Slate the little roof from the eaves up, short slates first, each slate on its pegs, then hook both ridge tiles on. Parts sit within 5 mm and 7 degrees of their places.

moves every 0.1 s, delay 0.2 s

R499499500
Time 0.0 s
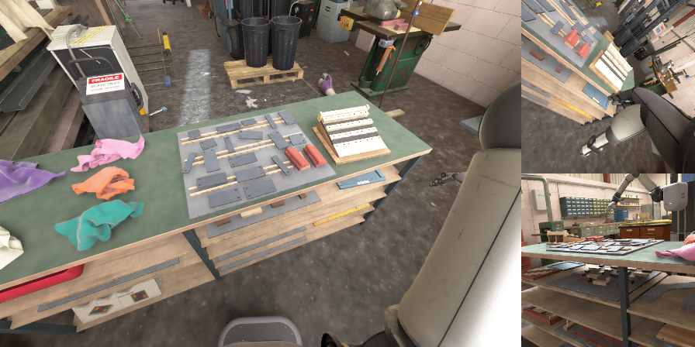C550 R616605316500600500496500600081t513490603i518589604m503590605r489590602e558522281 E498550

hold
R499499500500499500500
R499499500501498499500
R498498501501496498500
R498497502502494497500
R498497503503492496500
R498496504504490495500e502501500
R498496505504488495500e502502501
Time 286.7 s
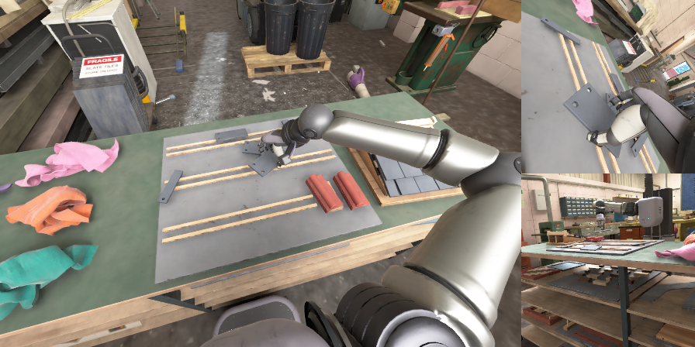C553 R510606347496600497433500575035t513507605i513572605m505538553r491536547e589559291 E486553

R568483529500531501500e516510479
R569483526500531501500e514511481
R570484524500531500500e511509484
R571484521500530500500e510509485
R571485519500530500500
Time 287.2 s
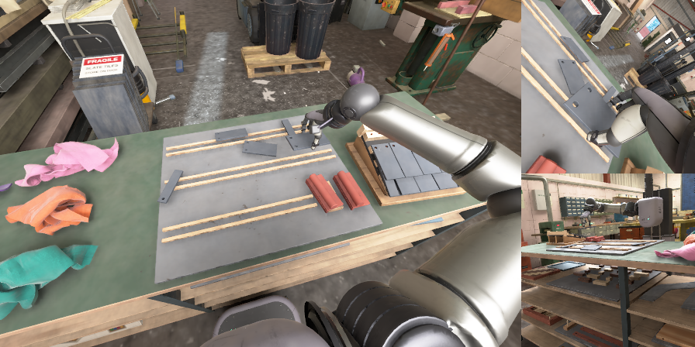C553 R538599359493600498472500596035t513507605i513572605m505538553r491536547e596562282 E486553

R572486516500531501500
R572487513501532501500
R572487510501532501500
R572488507501533500500
R571490504501533500500
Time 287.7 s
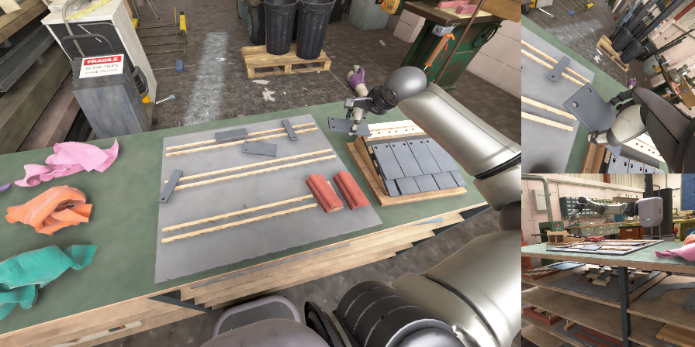C553 R569593367491600502517500599035t513507605i513572605m505538553r491536547e599565276 E486553

R571491502501534500500
R570493499501535501500
R568495497501536501500
R565498494501537501500
R561502493501538500500
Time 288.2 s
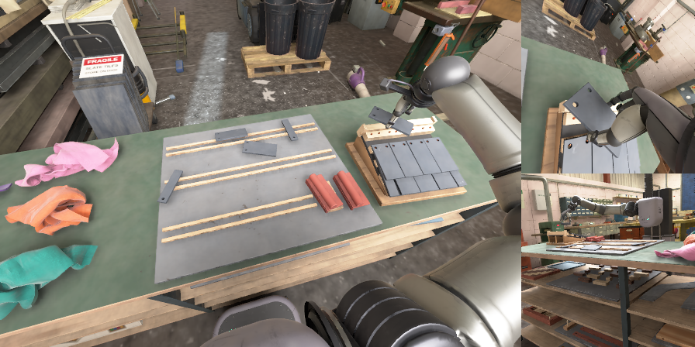C553 R599590369492599507561500579035t513507605i513572605m505538553r491536547e600566274 E486553

R557507491501539500500
R553512490502538499500
R545519491502534499500
R536526493501528499500
R523528497501518500500
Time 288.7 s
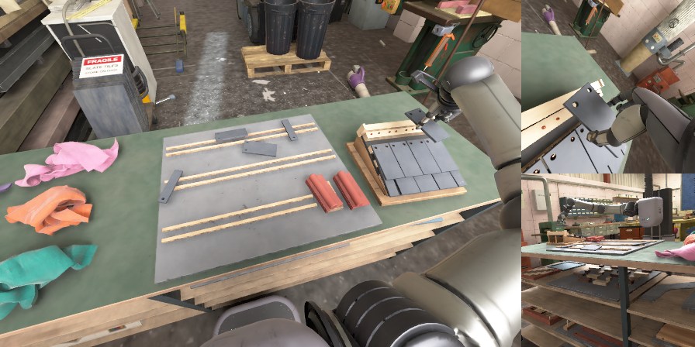C553 R624593366496599512594500535035t513507605i513572605m505538553r491536547e599564277 E486553

R513526499501510500500
R505516501
hold
R499501500
hold
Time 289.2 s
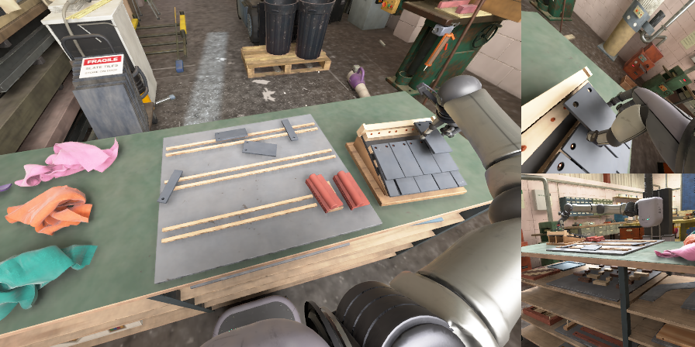C553 R633603365499599514599499514035t513507605i513572605m505538553r491536547e597564280 E486553

hold
R498504501498500499500
R498509502497500498500
R498512503
R498510502499500498500
R499507501
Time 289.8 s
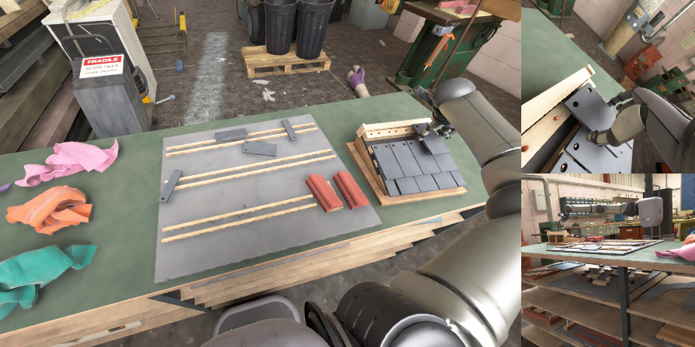C553 R632606366500599512599498514035t513507605i513572605m505538553r491536547e597564281 E486553

R499503501
R499501500
hold
hold
Rt500510500i500490500
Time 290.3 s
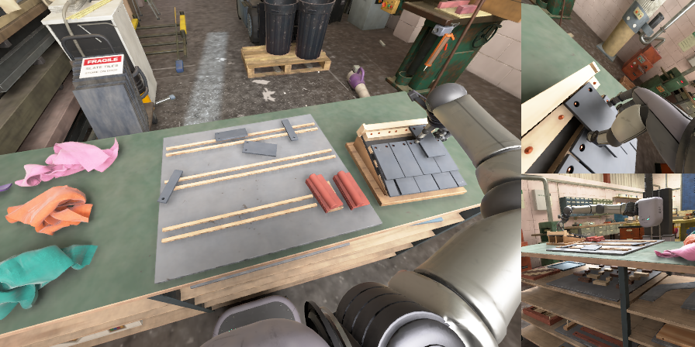C553 R632608366501599512599497514035t513507605i513572605m505538553r491536547e596565282 E486553

Rt500499500i500499500
Rt500498500i500501500
Rt500497500i500502500
Rt500496500i500503500
Rt500494500i500505500m500499502r500499502
Rt500494500m500500505r500499504
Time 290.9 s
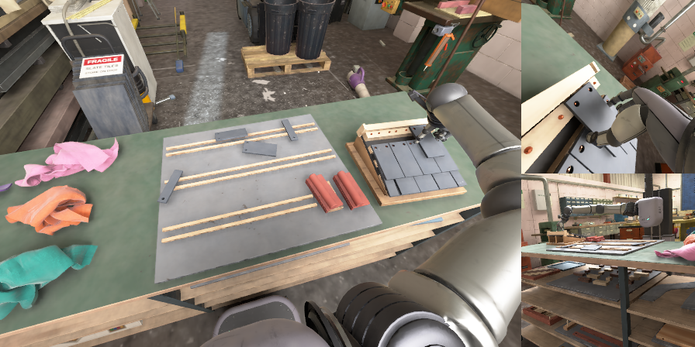C553 R632608366501599512599498514039t513505605i513574605m505538553r491536547e596565282 E486553

Rt500494500m500500505r500500505
Rm500500505r501499505
Rm500500504r501499504
R499497499t500501500m500499504r500499504
R499494498t500502500m500499503
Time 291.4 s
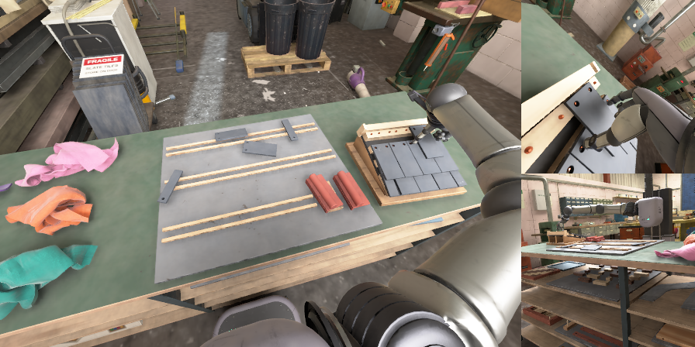C553 R632608366501599511599497514048t513498605i513579605m505538558r491535552e596565282 E486553

R499487497m500499502r500500502
R498479495
R493470494500498500500t500501500
R485461492499496500500
R472459492499491500500
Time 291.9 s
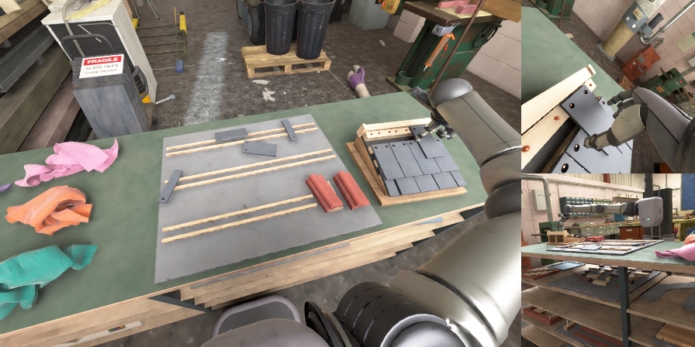C553 R632604365501599511599497514046t513499605i513579605m505536562r492534556e597564281 E486553

R456462494498485500500
R441473498498480500500
R429485502498477500500
R422497505498477500500e500502501
R419505507498478500500
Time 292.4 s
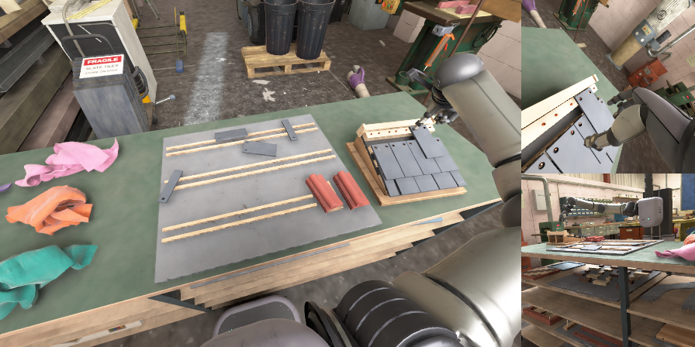C553 R617590364499600510595498532045t513500605i513579605m505536562r492534556e599563277 E486553

R418511508498479500500
R418514508498481500500
R419517509498482500500
R419519509498482500500
R420521510498482500500
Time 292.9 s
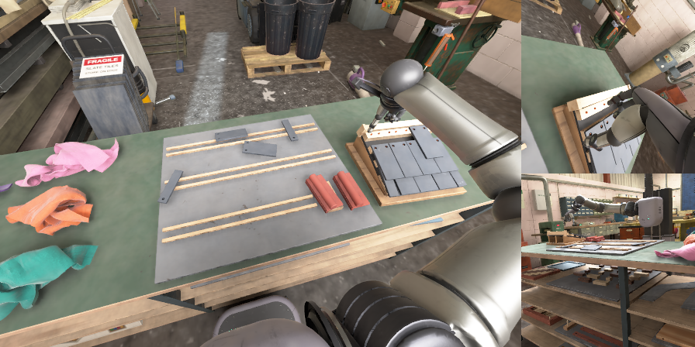C553 R583593367498600506581498559045t513500605i513579605m505536562r492534556e597562280 E486553

R420522510498482500500e474491530
R420523510499482500500e470493532
R421523510499482499500e467494532
R421524510499482499500e463497533
R421524510499481499500
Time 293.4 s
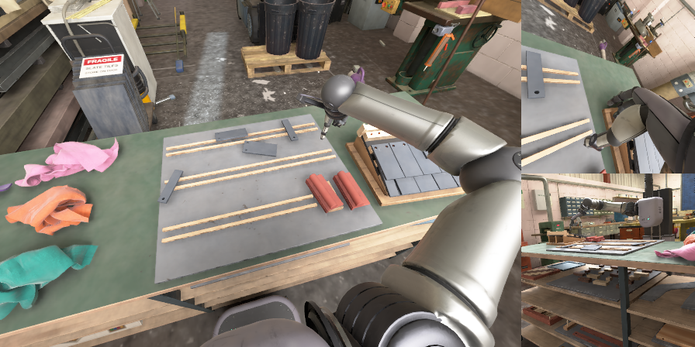C553 R547603371497600503561499579045t513500605i513579605m505536562r492534556e585557294 E486553

R421525510499479499500
R422526510499478499500
R428525509499477499500
R436523508499477499500e463510519
R450520506499480499500
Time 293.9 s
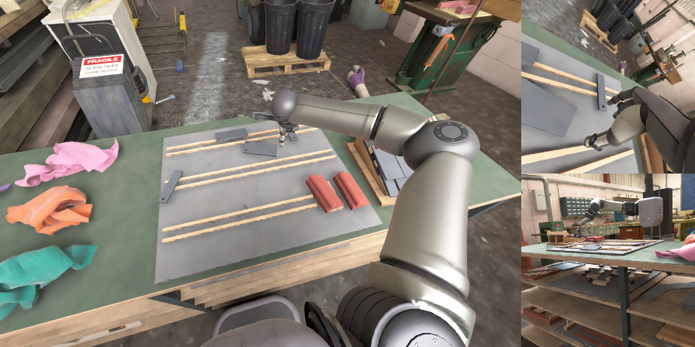C553 R518613376499600500538500593045t513500605i513579605m505536562r492534556e570556305 E486553

R463516504500485500500
R477511502500490500500
R487506501
hold
R498500499
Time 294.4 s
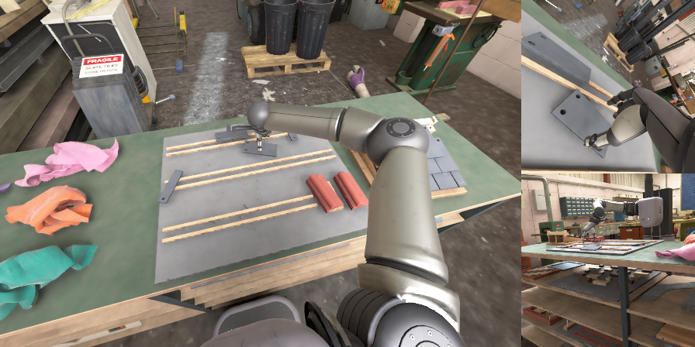C553 R501621378500600499515501599045t513500605i513579605m505536562r492534556e558560311 E486553

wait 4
R500498499
hold
hold
hold
R499503497
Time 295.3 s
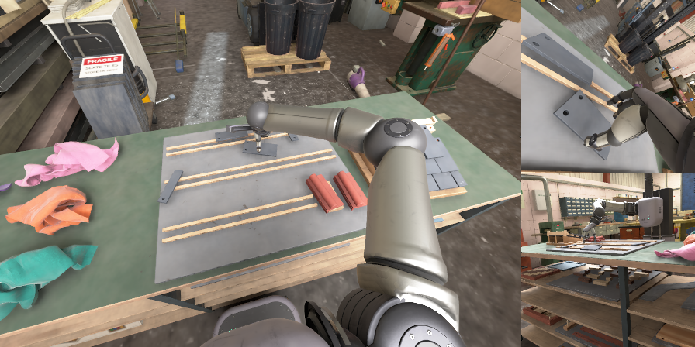C553 R500621378500600499514501599045t513500605i513579605m505536562r492534556e557560311 E486553

R499506495
R500510495
R500511496
R500511498
R499511498
R499509499
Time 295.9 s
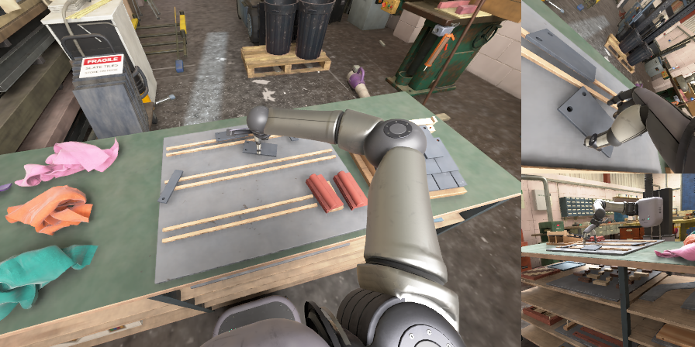C553 R500624377500600499514501599045t513500605i513579605m505536562r492534556e558561311 E486553

R499506499
hold
hold
hold
Rt500504500i500495500
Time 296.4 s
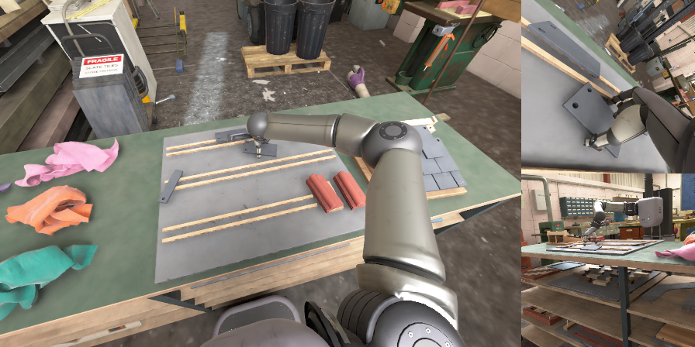C553 R500627377500600499514501599045t513500605i513579605m505536562r492534556e557562312 E486553

R499500499
Ri500495500
Rt500503500i500494500
Rt500498500i500494500
Ri500494500
Ri500494500
Ri500494501
Rt500499500
Rt500503500i501496500
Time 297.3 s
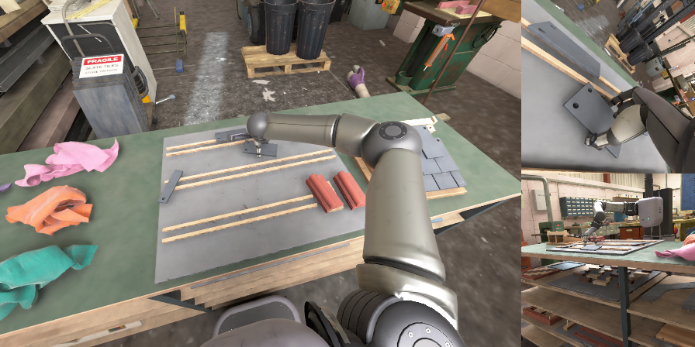C553 R500627377500600499514501599040t513501605i512572605m505536562r492534556e557562312 E486553

Rt500508500i501491499m500500498r500500498
Rt500513500i501487499m500500497
Rr500500497
Rt500512500i501486499m500500497
Rm500500497r500500498
Rt501512500r500500498
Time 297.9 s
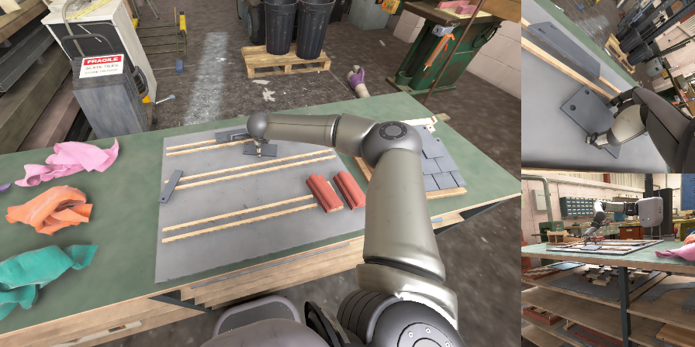C553 R500627377500600499514501599037t513504605i512570605m505536559r492534553e557562312 E486553

Rm500500497r500500498
hold
Rm500500498r500500498
hold
Rm500501498r500500498
R500499499
R500497499
R500494499r500501499
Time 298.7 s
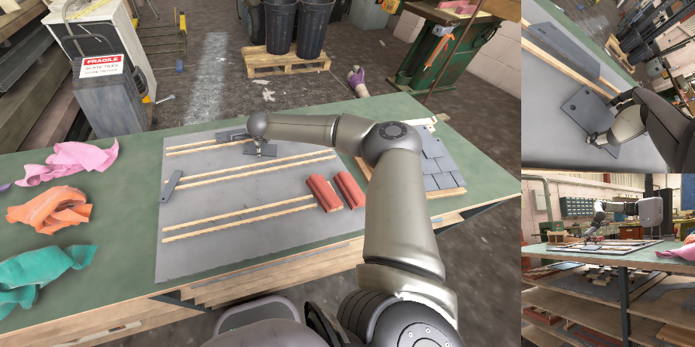C553 R500627377500600499514501599037t513504605i512570605m505537554r492534549e557562312 E486553

R499490499
R499486499
R499486498t500511499r500501499
Rt500513499i501488498
R499494498t500512498i501489498
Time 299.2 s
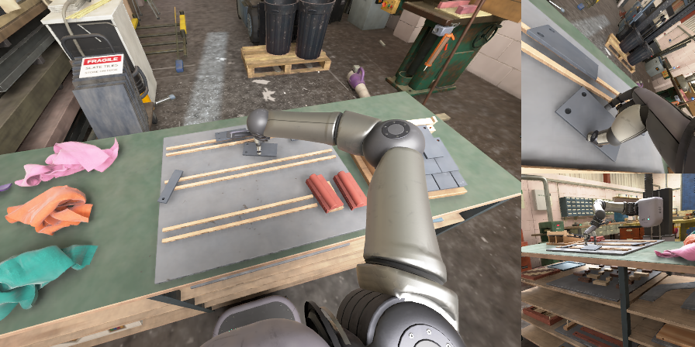C553 R500625377500600499514501599031t513507605i513564605m505537553r492535548e557561311 E486553

Rt500510498i501490498
Rt499502501i499501502m500499509r500498508
Rt499501501i499502502
Rt499500501i499502502
Rt500504500i500497500
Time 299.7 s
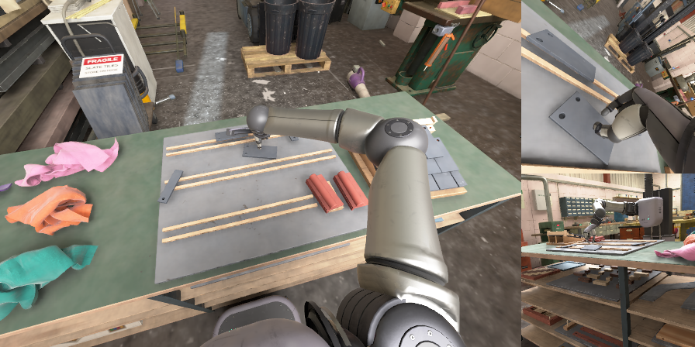C553 R500623377500600499514501599009t513522604i514551604m505536557r492534550e558560311 E486553

Rt500505500i500495500r500500501
Rt500505500i500495500
Rt500504500i500496500
Rt500504500i501495500
Rt500504500i501495500
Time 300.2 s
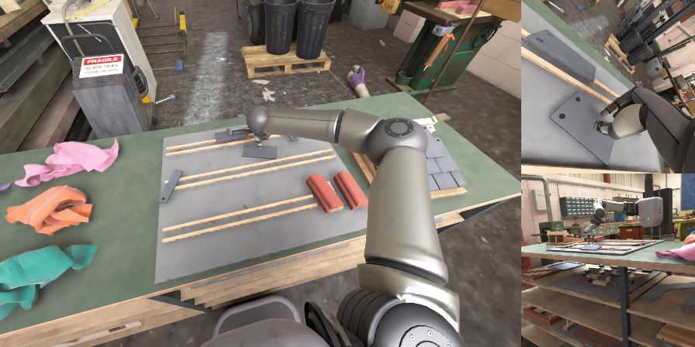C553 R500623377500600499514501599003t512527604i513548605m505536562r492534555e558560311 E486553

Rt500504500i501495500
R499499497t500504500
R498499492500498500500t500504500
R498501488t500504500
R498504489501498500500t500505500
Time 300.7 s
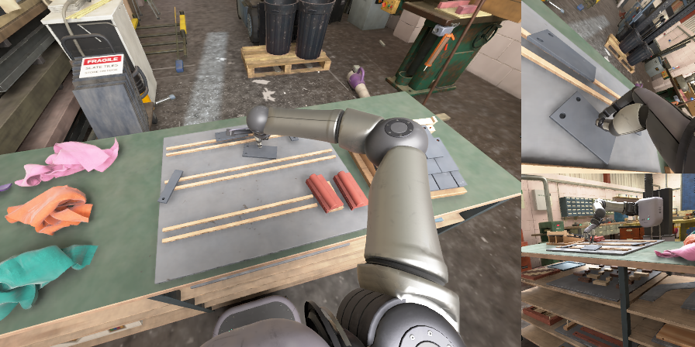C553 R500623376500600499514501599000t513531605i514542605m505536562r492534555e558560311 E486553

R499508492t500504499i500496499
R499510496500499500500t500505498i500495498m500500498r500500498
R499510498
R499508499t501505498m500500497r500500497
R499507499t501508497i501493497
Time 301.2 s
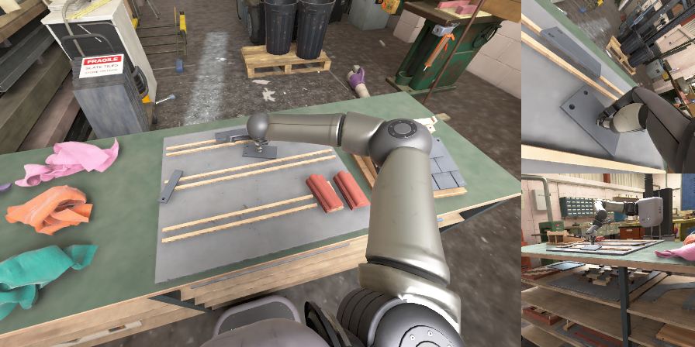C553 R500625373500600499512501599000t512533605i514542605m505537561r492534555e559560311 E486553

Rt502512496i502488495m500500497r500500498
R500507500t502512496i502487495r500500498
R500507500m500500497r500500498
Rr500500498
Rt502507498i498495498m500500497r500500498
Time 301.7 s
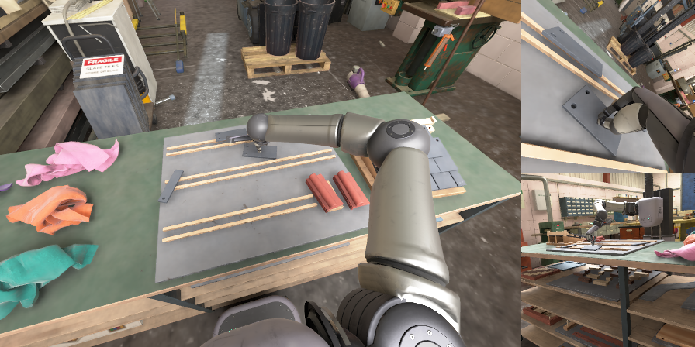C552 R499626374499600500511500599000t511534604i517541605m505537557r492534551e559560312 E486553

Rt502505499i496498499m500501499r500501499
Rm500500501r500501501
Rt503507498i499495498m500500503
Rt503511496i501490496m500500501r500501501
Rm500500499r500501499
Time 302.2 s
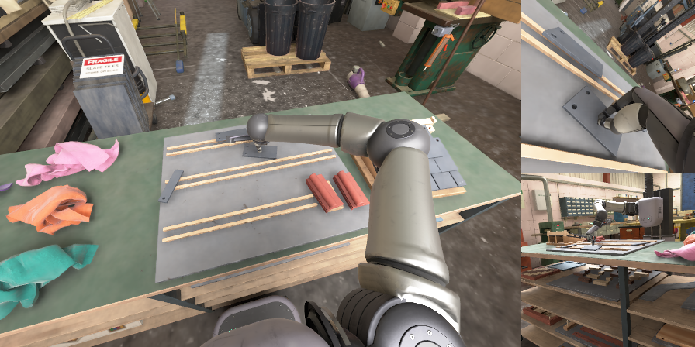C552 R499626374499600500511500599000t510534604i514541605m505537556r492534550e559560312 E486553

Rt503509497i501492497r500501498
Rt503507498i501495498
Rt503506498r500499500
Rt503505498i502496498m500500501r500499501
Rt502503499i501499500m500500502r500499502
Rt502504498i501498499m500500503r500500502
Rt502506497i501497498m500500501
Rt503511495i502490495m500500499r500500499
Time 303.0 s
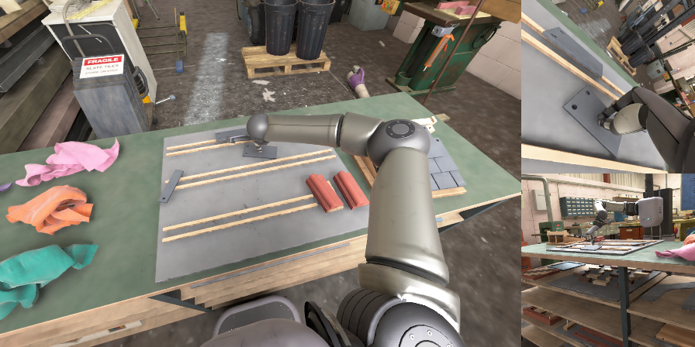C552 R499626374499600500511501599000t510534604i516540605m505537557r492535550e559560312 E486553

R501504499t503511496m500500497r500500498
R500500498
R500494500t503507498i497496498m500500498r500500498
R500487499i497497499m500501498r500501498
R499483499
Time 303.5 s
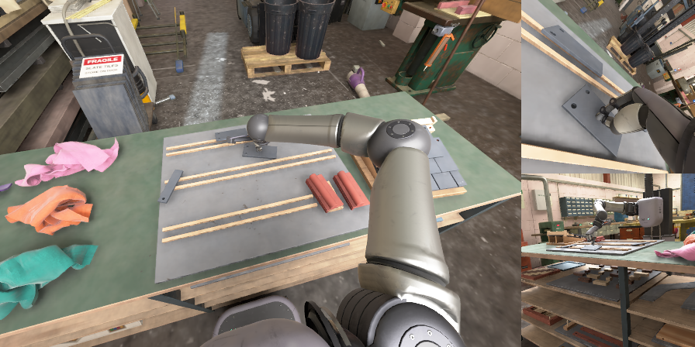C553 R500626373500600499511501599000t511541601i520535602m505537555r492535549e559560311 E486553

R499483499t503504499i498495498
R499488499t504505499i499493497m500500499
Rm500500499
Rr500501499
Rt502497502i495503501m500500501r500500501
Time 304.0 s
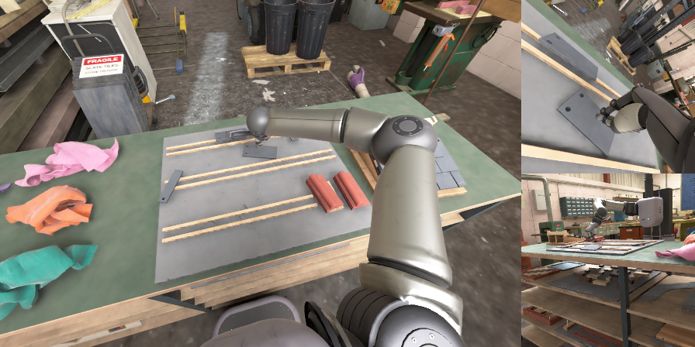C553 R500621373500600499511501599000t510542601i520535603m505538553r492536547e559558310 E486553

Rt502494503i495505502m500499504r500499503
Rt502494502i496505502m500499506r500498505
Ri498504501m500499506r500498505
Rt504496501i500504501m500500505r500499504
Rt504501500i501500500
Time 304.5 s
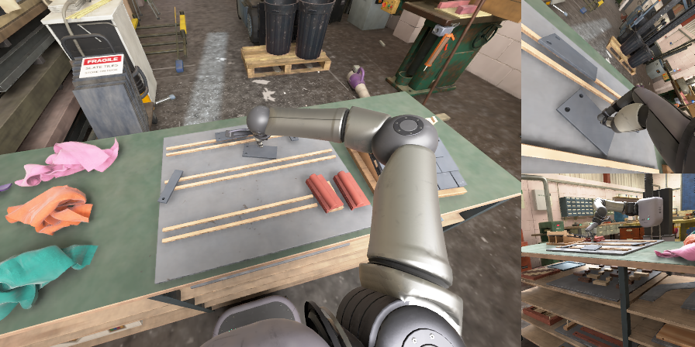C553 R500621373500600499511501599000t507538603i515538604m505537557r492535551e559557310 E486553

R499502499t504501500m500501500r500501500
R499510499t504500500i501501501m500500498r500501498
R500516499501500500500e500510502
R500518499t503499500m500500498
R500514499
